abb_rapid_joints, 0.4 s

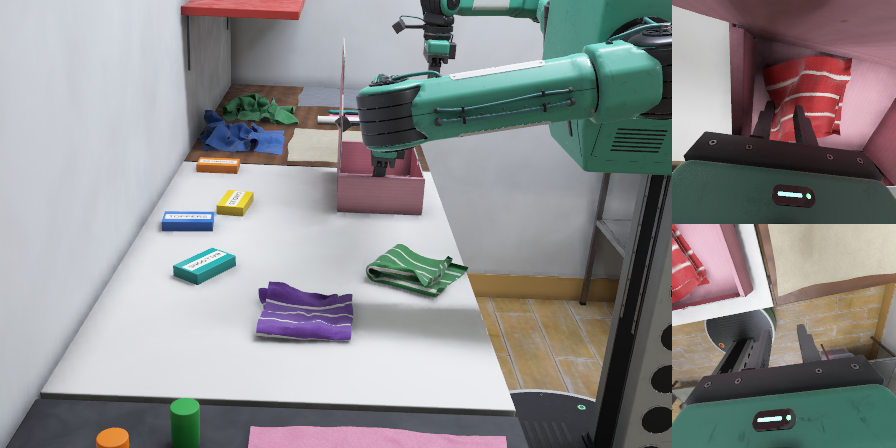R joints 83 100 -78 139 94 -92 39, 324 -433 192, 0 0 -100, -1 -100 0, 36. L joints 78 1 -98 96 73 -78 98, 456 -155 37, 7 -10 -99, 1 -99 10, 28. Torso joints 616. Base. Camera 551 1363 570, -1 -93 -38, -100 -1 4
T_ROB_R: MoveAbsJ [82.8,100.1,-78.2,138.8,94.1,-91.9,39.3], vmax, fine, tool0;
T_ROB_R: g_MoveTo 36.4;
T_ROB_L: MoveAbsJ [78.3,0.7,-97.8,95.7,72.6,-78.1,97.9], vmax, fine, tool0;
T_ROB_L: g_MoveTo 27.8;
Set_torso [616.4];
Set_base [0.0,0.0,0.0];

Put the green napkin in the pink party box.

T_ROB_L: MoveAbsJ [79.7,1.1,-96.1,97.1,74.1,-79.8,98.3], vmax, fine, tool0;
Set_base [0.0,-0.1,0.0];
